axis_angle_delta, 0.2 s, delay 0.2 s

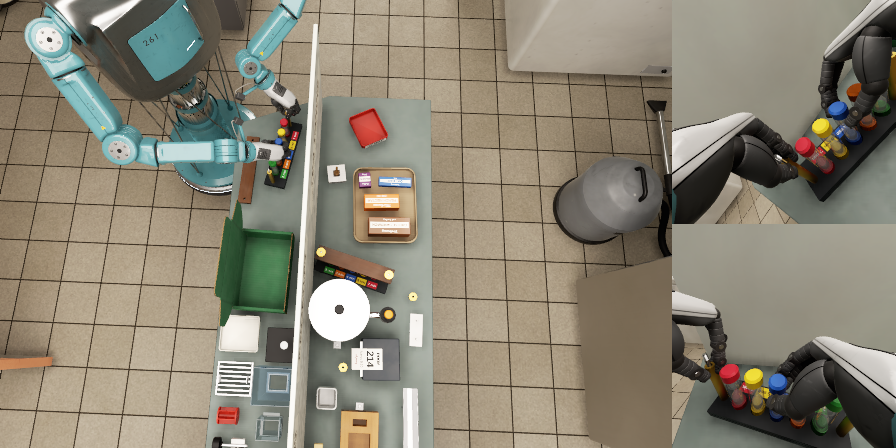R 481 54 93, -28 53 -80, 91 42 -5, 17, tips 15 28 124, 24 59 125, 6 61 125. L 422 146 104, 5 -2 -100, -91 -40 -3, 3, tips 14 -37 125, 25 -53 126, 6 -56 125. Base. Camera 1047 -266 1504, -17 18 -97, 72 70 0

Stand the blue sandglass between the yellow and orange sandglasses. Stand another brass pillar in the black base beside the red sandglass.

right position: 0.0 0.0 0.0; gripper: 1.9; thumb: 0.0 -0.2 0.0; index: 0.0 0.2 0.0; middle: 0.0 0.2 0.0
left position: 0.0 0.0 0.0; rotation: 0.10 0.95 -0.30 0.1; gripper: 0.3; thumb: 0.0 0.1 0.0; index: 0.0 -0.2 0.0; middle: 0.0 -0.2 0.0
base: 0.0 0.0 0.0
